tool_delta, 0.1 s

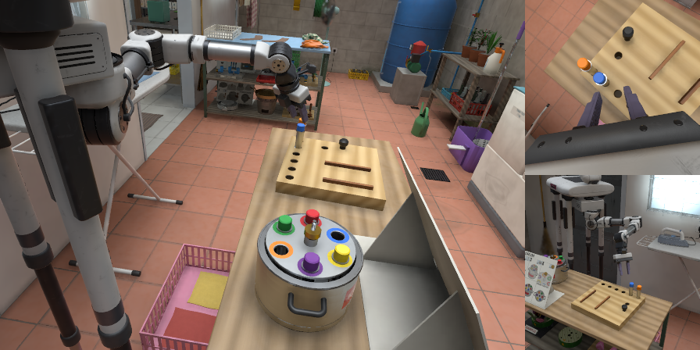R 146 390 1018, 38 87 32, 66 -1 -75, 40. Base. Camera 570, 4 52 85, 100 -7 0

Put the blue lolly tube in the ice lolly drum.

R518474526505501494500 B500500500
